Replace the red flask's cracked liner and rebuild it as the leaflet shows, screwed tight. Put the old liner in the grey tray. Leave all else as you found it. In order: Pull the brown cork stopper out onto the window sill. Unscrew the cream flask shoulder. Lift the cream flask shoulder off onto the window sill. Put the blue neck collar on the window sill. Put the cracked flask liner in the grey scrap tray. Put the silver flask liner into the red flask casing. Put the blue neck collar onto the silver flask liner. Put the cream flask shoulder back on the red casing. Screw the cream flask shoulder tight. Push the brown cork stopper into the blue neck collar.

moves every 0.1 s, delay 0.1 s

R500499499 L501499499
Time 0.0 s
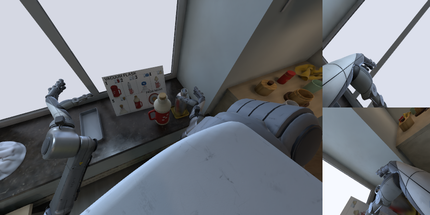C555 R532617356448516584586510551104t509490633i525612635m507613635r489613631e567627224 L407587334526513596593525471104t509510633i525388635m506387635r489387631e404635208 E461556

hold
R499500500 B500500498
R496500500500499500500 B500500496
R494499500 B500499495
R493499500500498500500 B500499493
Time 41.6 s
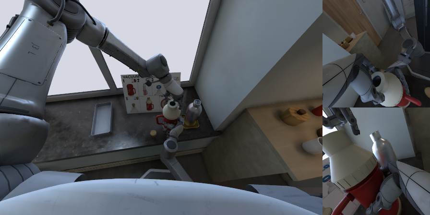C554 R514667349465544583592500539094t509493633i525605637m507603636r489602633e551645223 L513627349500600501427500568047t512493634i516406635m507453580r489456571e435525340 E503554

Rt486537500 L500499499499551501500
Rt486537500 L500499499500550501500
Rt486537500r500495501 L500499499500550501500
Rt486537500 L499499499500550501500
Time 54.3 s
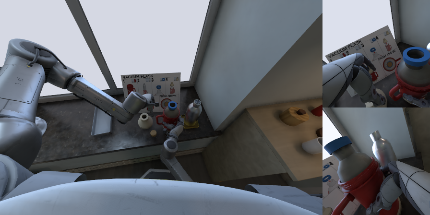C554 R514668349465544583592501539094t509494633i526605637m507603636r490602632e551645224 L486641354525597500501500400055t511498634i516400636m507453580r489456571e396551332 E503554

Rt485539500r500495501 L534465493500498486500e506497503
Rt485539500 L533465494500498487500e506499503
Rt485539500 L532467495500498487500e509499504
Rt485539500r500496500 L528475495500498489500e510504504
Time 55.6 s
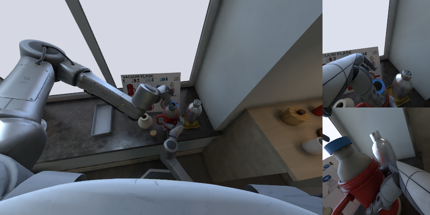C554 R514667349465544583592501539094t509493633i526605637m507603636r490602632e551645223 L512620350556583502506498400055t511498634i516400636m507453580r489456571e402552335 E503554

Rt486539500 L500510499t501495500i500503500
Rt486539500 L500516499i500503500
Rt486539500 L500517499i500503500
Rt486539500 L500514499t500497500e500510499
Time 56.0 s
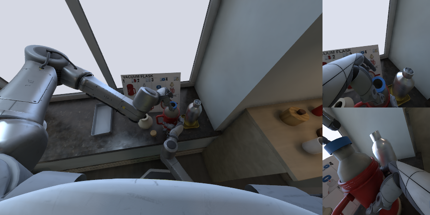C554 R514667349465544583592501539094t509493633i526605637m507603636r490602632e551645223 L512626350556583502506498400049t511494634i516403636m507453580r489456571e402558334 E503554

Rt486539500 L501507499t500489500i500510500m500500498r500500498
Rt486539500 Lt500499500i500501500m500500501r500501500
Rt486539500 Lt500502500
Rt486539500 L500499499r500500501
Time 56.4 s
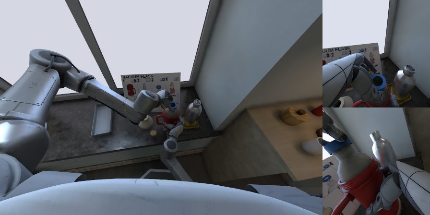C554 R514667349465544583592501539094t509493633i526605637m507603636r490602632e551645223 L512628351556583502506498400042t512489634i516408636m507453579r489457570e403559334 E503554

Rt486539500 Lt500497500i500503500
Rt486539500 Lt501496500i500503500
Rt486539500r501495500 Li500503500
Rt486539500 Lt500497500i500503500
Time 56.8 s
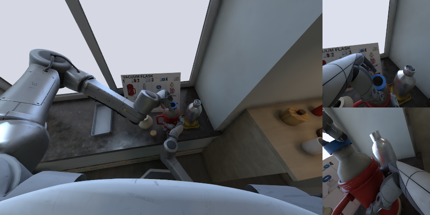C554 R514667349465544583592501539094t509493633i526605637m507603636r490602632e551645223 L512628351556583502506498400041t512488634i516409636m507453581r489456571e403559334 E503554

Rt486539500 Lt501497500i500503500
Rt486539500 Li500504500
Rt486539500 Lt500498500i500504500
Rt486539500 Lt500498500i500504500
Rt486539500 Li500505500
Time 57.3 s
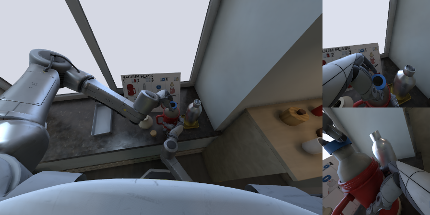C554 R514667349465544583592501539094t509493633i526605637m507603636r490602632e551645223 L512628351556583502506498400035t513485634i516414636m507453581r489456571e403559334 E503554

Rt486539500 Lt500498500i500505500
Rt486539500 Lt500498500i500506500
Rt486539500 Lt500497500i500506500
Rt486539500 Li500503500
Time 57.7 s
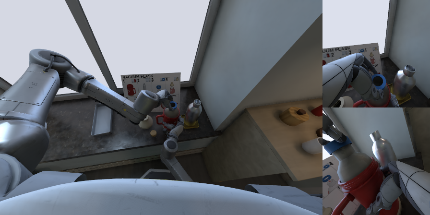C554 R514667349465544583592501539094t509493633i526605637m507603636r490602632e551645223 L512628351556583502506498400031t513484634i516419636m507453581r489456571e403559334 E503554

Rt486539500 Li500504499m500500499
Rt487539500 Lt500493499i501508498m500500497r500500498
Rt487539500 Lt500489498i501512497m500500496r500500497
Rt487539500 Lt500489499i501511498r500500497
Rt487539500 Lt501487498i501512498m500500497r500500497
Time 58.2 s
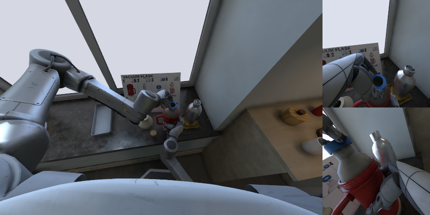C554 R514667349465544583592501539094t509493633i526605637m507603636r490602632e551645223 L512628351556583502506498400030t513483634i516421635m507453577r489456569e403559334 E503554

Rt487539500 Lt500488498m500500497r500500497
Rt487539500 Lt500488498m500500497r500500497
Rt487539500 Lt500488499m500500497r500500497
Rt487539500 L500495499t500488499m500500497r500499497
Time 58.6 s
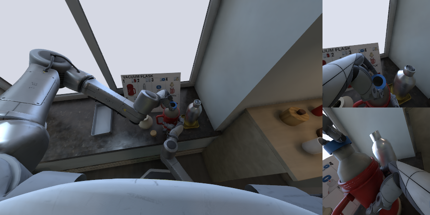C554 R514667349465544583592501539094t509493633i526605637m507603636r490602632e551645223 L512628351556583502506498400029t513483634i516421635m507453574r489456566e403559334 E503554

Rt487539500 L500484499t500488499m500500497r500499497
Rt487539500 L501475499t500488498m500500497r500499497e499480502
Rt487539500 L501470498t500488498m500500497r500499498e499475502
Rt487539500 L497469497t500488498m500499498e496475500
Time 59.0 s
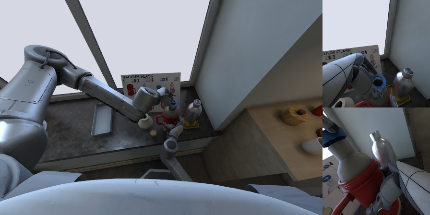C554 R514667349465544583592501539094t509494633i526605637m507603636r490602632e551645223 L512622350556583502506498400030t513483634i516421635m507453571r489455562e402555335 E503554

Rt487539500 L489473494500498500500t500488499m500499498r500498499e490479497
Rt487539500 L480486490500496500500t500488499m500499499e484489493
Rt487539500 L472510486500494500500t500488499m500499499
Rt487539500 L466529484500493500500t500488498
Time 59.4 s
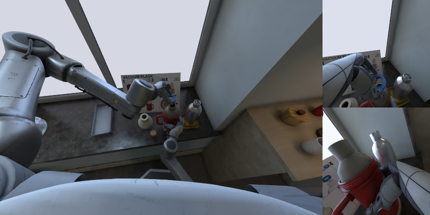C554 R514668349465544583592501539094t509493633i526605637m507603636r490602632e551645224 L507612348556583504509498400030t513483634i516421635m507452568r489453560e398547333 E503554

Rt487539500 L465536484500493500500t500488498
Rt487539500 L465538483500493500500t500488498e471541477
Rt487539500 L465538483500493500500t500488498e470542472
Rt487539500 L465538483500493500500t500488499e469545465
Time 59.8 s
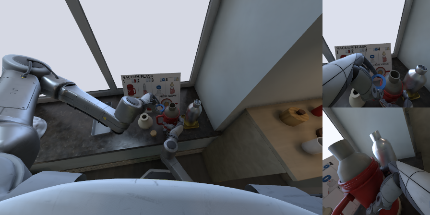C554 R514668349465544583592501539094t509493633i526605637m507603636r490602632e551645223 L490628341555583510521498402030t513483634i516421635m507451567r489453560e383566322 E503554

Rt487539500r500494501 L465538483500493500500t500488499e470541461
Rt488539500 L465537483500493500500t500488499e472536458
Rt488539500 L466537483500493500500t500488498e474530458
Rt488539500r500496501 L466537483501493500500t500488498e476529455
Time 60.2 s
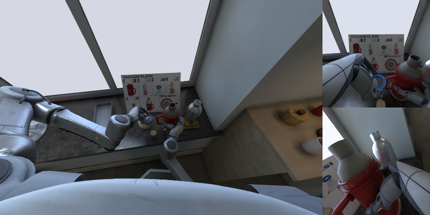C554 R514667349465544583592501539094t509494633i526605637m507603636r490602632e551645224 L474645334554583516531498405031t513483634i516421635m507451567r489453560e370582304 E503554

Rt488539500 L466537484501493500500t500488498e478526453
Rt488539500 L468538485500493500500t500488498e481526450
Rt488539500r500496500 L475538488500495500500t500488498e488526453
Rt488539500r500497500 L483537491500496500500t500488499e495526460
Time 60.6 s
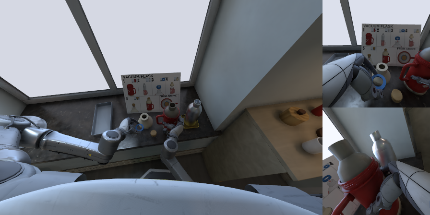C554 R514667349465544583592500539094t509494633i526605637m507603636r490602633e552645224 L459662328552583521541498409030t513483634i516421635m507451567r489453560e362593283 E503554

Rt488539500r500496500 L490536494t500488499e501524471
Rt488539500 L496534497t500488499e505524475
Rt488539500 L499532499501499500500t500488498e508523479
Rt488539500 L500528499t500488498e509521481
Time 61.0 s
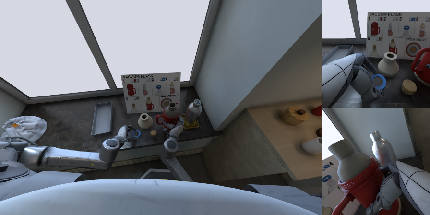C554 R514667349465544583592501539094t509494633i526605637m507603636r490602632e552645224 L455678326551583522543498410031t513483634i516421635m507451567r489453560e364604271 E503554

Rt488539500 L501521499t500488498e508518483
Rt488539500 L500515499t500488498
Rt488539500 L500508499t500488498
Rt488539500 L501502500t500488499
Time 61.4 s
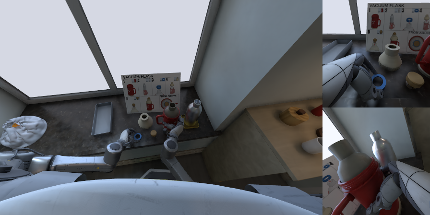C554 R514668349465544583592501539094t509494633i526605637m507603636r490602632e551645224 L455687326551583523543498410030t513483634i516421635m507451567r489453560e366609267 E503554

Rt488539500 Lt500488499
Rt488539500 Lt500488499
Rt488539500 Lt500488498
Rt488539500 Lt500488498
Rt488539500 Lt500493499i501507499
Rt488539500 Lt500499500i500501500
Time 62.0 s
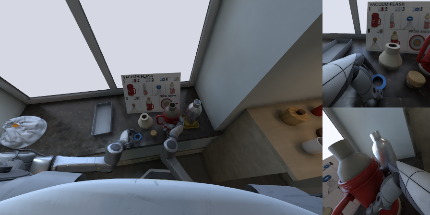C554 R514668349465544583592501539094t509494633i526605637m507603636r490602632e551645224 L455687326551583523544498410031t513483634i516421635m507451567r489453560e366609267 E503554

Rt488539500 L500499499500499500500t500501500i500499500
Rt488539500
Rt488539500m499484499 L501498499500499500500t500501500i500499500
Rt488539500 L501498499500498501500t500501500i500499500
Rt488539500 Lt499504500i500496500
